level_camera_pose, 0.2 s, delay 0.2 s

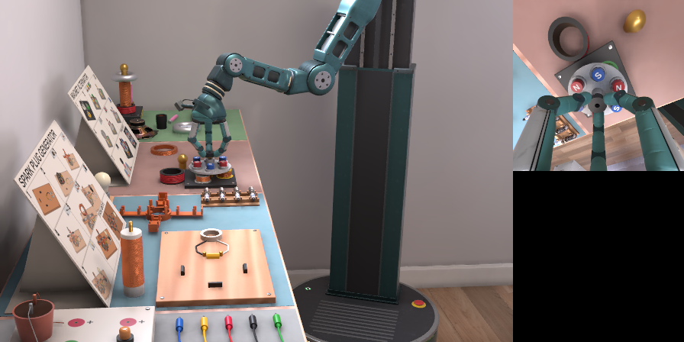R -124 588 1937, 0 100 0, 80 0 60, 22, tips 0 -21 150, 15 9 150, -18 10 150. Base. Camera 1470, 0 31 95, 100 -1 0
R469647734500600500580500560022t500500500i500500500m500500500 B500500500

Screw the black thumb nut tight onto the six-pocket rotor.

R469647734500600500581500558007t500526485i469482475m532481476
